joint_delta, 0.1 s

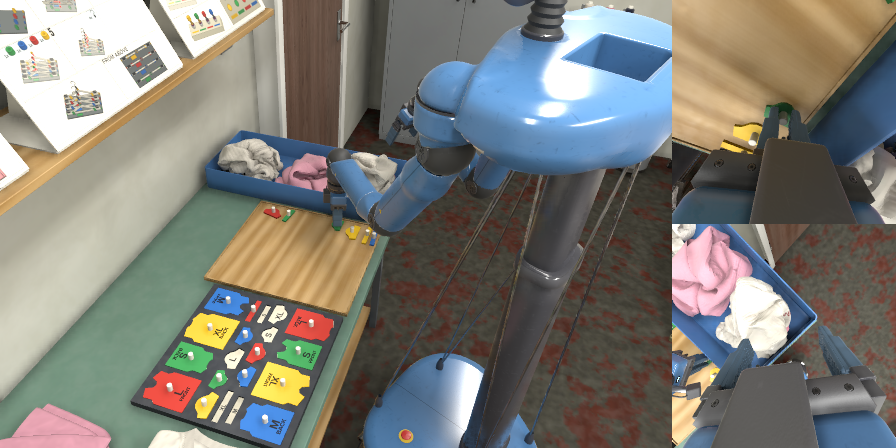R joints 12 10 125 0 -110 0, 517 -308 227, 41 -9 -91, -21 -98 0, 94. L joints -27 26 68 0 -94 70, 537 -14 32, 0 0 -100, 68 -73 0, 17. Torso joints 717. Base. Camera -355 1058 1105, 51 -60 -62, -75 -66 2

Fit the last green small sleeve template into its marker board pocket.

L500500501500500500483
